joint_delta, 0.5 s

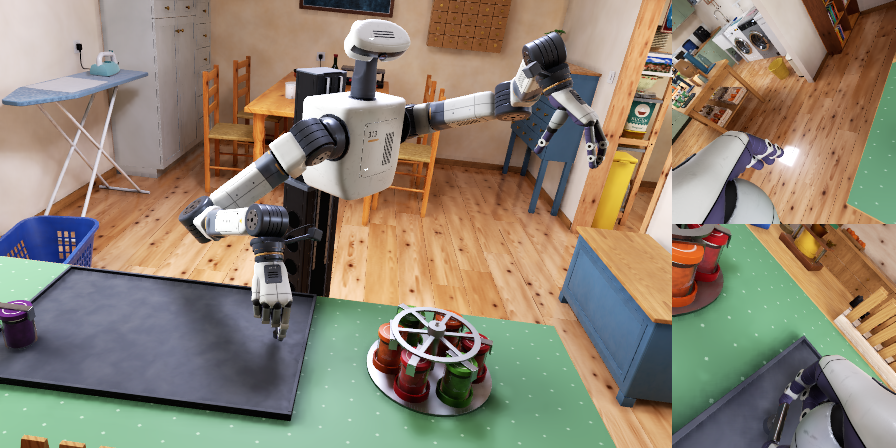R joints -38 39 53 128 43 -80 26, 313 -547 51, 0 0 -100, 83 -56 0, 24, tips 15 19 124, 16 72 125, 6 44 64, -10 42 57, -21 41 52. L joints 110 6 -71 65 68 -98 55, 629 -19 415, 0 0 -100, -100 0 0, 96, tips 15 12 123, 21 -106 124, 4 -106 125, -13 -107 122, -28 -104 102. Torso joints 616. Base. Camera 920 -1146 684, -57 71 -42, 75 65 9

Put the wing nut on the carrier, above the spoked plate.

R628696342471586500537485t502525494i503476494m500501499r499501499l500501499 L501500500499500500499500 B500500500
